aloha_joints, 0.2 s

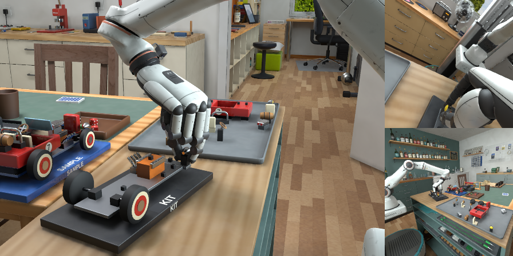R joints 20 42 69 -56 136 122, 541 -214 816, -4 1 -100, -97 23 4, 0, tips 21 50 176, 23 79 178, 9 65 89, -14 61 80, -31 59 73. Torso joints 363. Base. Camera 270 585 1137, 29 -91 -30, -95 -31 1
[0.349, 0.739, 1.212, -0.972, 2.382, 2.126, 0.00, 0.021, 0.050, 0.176, 0.023, 0.079, 0.178, 0.009, 0.065, 0.089, -0.014, 0.061, 0.080, -0.031, 0.059, 0.073, 0.363, 0.000, 0.000, 0.000]

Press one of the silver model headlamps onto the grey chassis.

[0.352, 0.747, 1.216, -0.952, 2.363, 2.149, 0.00, 0.026, 0.084, 0.162, 0.030, 0.045, 0.162, 0.009, 0.064, 0.089, -0.015, 0.061, 0.079, -0.030, 0.059, 0.073, 0.363, 0.000, 0.000, 0.000]
